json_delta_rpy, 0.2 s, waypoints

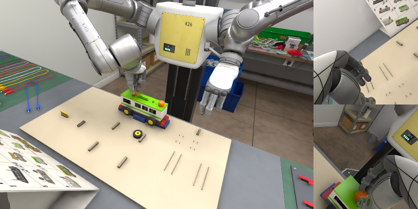R 448 -50 136, -1 -1 -100, -97 -25 1, 14, tips 16 32 134, 25 62 135, 7 63 135, -12 47 60. L 474 257 184, 0 -1 -100, -100 0 0, 33, tips 14 -26 134, 26 -75 135, 7 -75 135, -11 -44 71. Base. Camera 943 293 505, -73 -35 -59, -47 88 6

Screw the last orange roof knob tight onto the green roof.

{"right": {"position": {"x": -0.8, "y": 1.4, "z": -2.2}, "rotation": {"roll": 0.3, "pitch": 0.4, "yaw": -27.5}, "grip": 0.00, "thumb": {"thumb_x": 3.0, "thumb_y": 20.0, "thumb_z": -6.4}, "index": {"index_x": -2.5, "index_y": -12.8, "index_z": -5.0}, "middle": {"middle_x": -0.7, "middle_y": -7.3, "middle_z": -3.2}, "ring": {"ring_x": 0.5, "ring_y": -0.7, "ring_z": 0.4}}, "left": {"position": {"x": 0.2, "y": -0.1, "z": 0.1}, "thumb": {"thumb_x": 0.1, "thumb_y": 0.1, "thumb_z": 0.0}, "middle": {"middle_x": -0.1, "middle_y": -0.7, "middle_z": 0.0}, "ring": {"ring_x": -0.5, "ring_y": 0.2, "ring_z": -0.2}}, "base": {"forward": 0.0, "left": 0.1, "turn_left": 0.0}}
